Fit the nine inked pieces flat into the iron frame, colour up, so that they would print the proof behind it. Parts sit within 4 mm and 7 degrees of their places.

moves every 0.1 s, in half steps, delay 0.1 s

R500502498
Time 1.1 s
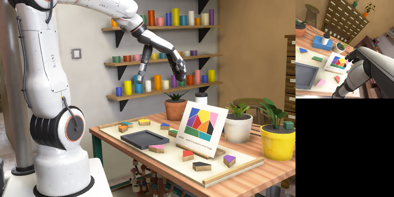C511 R510538546499600500596501528136t521485675i530648677m506649678r482650673l460647646e432468441

B500504503
B499514511
B499527521
B498540530
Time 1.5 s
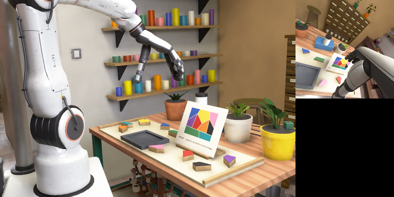C511 R505538554499600500595501531136t521485675i530648677m506649678r482650673l460647646e430468447

B497550537
B496558544
B495561547
B495561547
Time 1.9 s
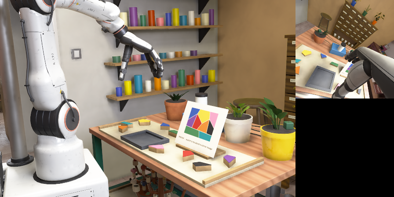C511 R482538587499600500590501543136t521485675i530648677m506649678r482650673l460647646e421468470

B495559546
B496553542
B497544535
B498534526
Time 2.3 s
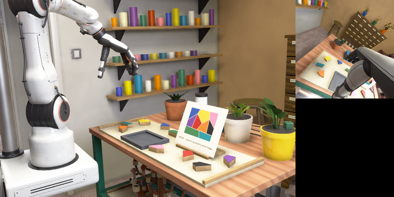C511 R454538615500600499584501554136t521485675i530648677m506649678r482650673l460647646e409468491

B499521516
R503500495 B500508507
hold
hold
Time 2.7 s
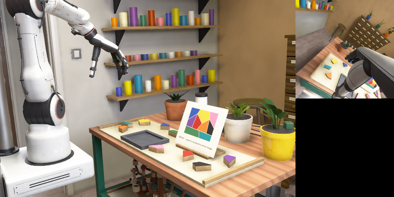C511 R448538620500600499583501556136t521484675i530648677m506649678r482650673l460647646e406468496

hold
hold
hold
hold
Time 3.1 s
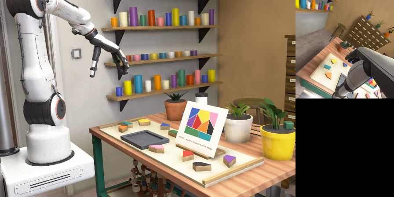C511 R448538621500600499583501556136t521484675i530648677m506649678r482650673l460647646e406468496

hold
Ri499500500m500497500
Ri497500500m500473498r500485502l500497502
Ri494500500m501437479r500441491l502469509
Ri493500499m502423446r502416458l509424494
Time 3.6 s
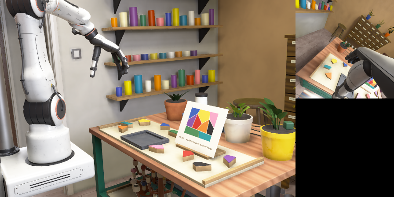C511 R448538621499600499583501556127t521485675i527648677m506618674r482627674l461639650e406468496

Rm503444439r504429424l511413455
Rm502476456r502467433l506445431
Rm501495483r501494464l502484447
Rm500498491r501500491l500501480
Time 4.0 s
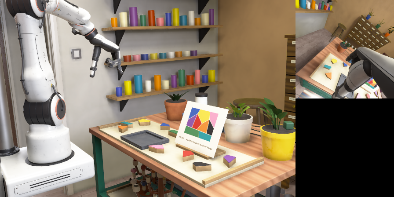C511 R448538621500600499583501556097t521484675i522643678m509562612r485557596l469554590e406468496

Ri500501500m500500493r501500498l501501495
R502502500500502500500t500506501i500496500
R506502499500508500500t500511501i500490500r500500499
R515502503502522500500t500513501i500488500
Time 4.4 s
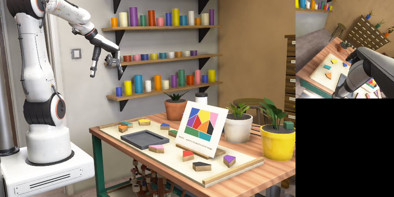C511 R449538621500600500584501554088t522490676i522638678m509562605r486557594l470555585e406468497

R524504509502540502500t500513500i500489499
R534520513500556502500t499513500i499488500
R541544518500566500500t499513500i499488500
R541568518502566500500t500513500i500487500
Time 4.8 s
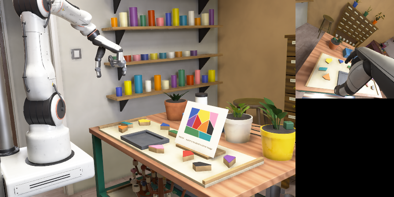C511 R455542624499600501598501518064t521507677i521622678m509562605r486557594l470555585e409468510

R536586515502558500500t500512500i500488500
R524592509500540498500t500511500i500495500
R511590506500520498500t500509500i500495500
R504568501500508500500t500501500i500496500m500500499r500500499l500501499
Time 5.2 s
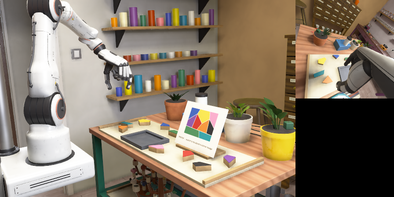C511 R461561627499600502599501486045t521521677i521612678m509562605r486557594l470555585e411470526

R502542498500502500500t501503500i501491500m500500496r500501496l500501497
R499518496t500502500i500499500m500500501r500501500l500500499
R499506496t500504500i500498500m500500501
Rt500501500i500503500m500500503r500500502l501500502
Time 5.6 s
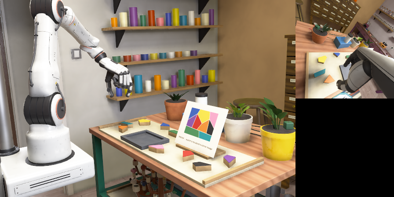C511 R461567627499600502599501485040t521524677i522607678m509562605r486558593l470555584e412471528

Ri500502500
hold
R500502498
hold
R499502496
R499502496
hold
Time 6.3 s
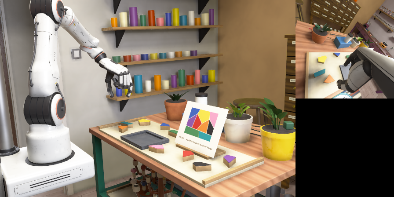C511 R461567627499600502599501485040t521524677i522609678m509562606r486557594l470556585e412471528

hold
R502502498
R502510498e500508498
R500522498e500520498
R499534496e500534498
R500544498e500540498
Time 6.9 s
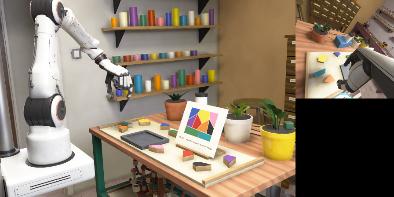C511 R461570627499600502599501485040t521524677i522609678m509562606r486557594l470556585e412475528

R502554498e500542500
R502550498e500540500
R500544498e500540498
R500540498e499540496
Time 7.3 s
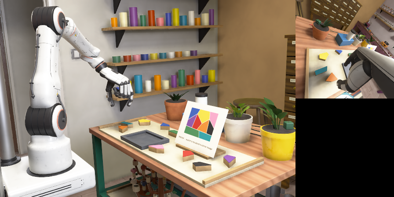C511 R461581627499600502599501485040t521524677i522609678m509562606r486557594l470556585e412484529

R500540498e499540496
R502540498e499540496
R500538498e499540496
R499542496e499542496
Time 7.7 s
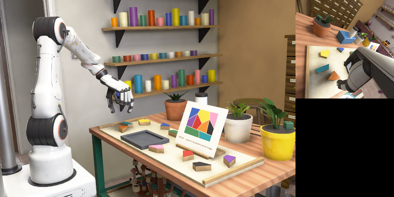C511 R461590627499600502599501485040t521524677i522609678m509562606r486557594l470556585e412493529

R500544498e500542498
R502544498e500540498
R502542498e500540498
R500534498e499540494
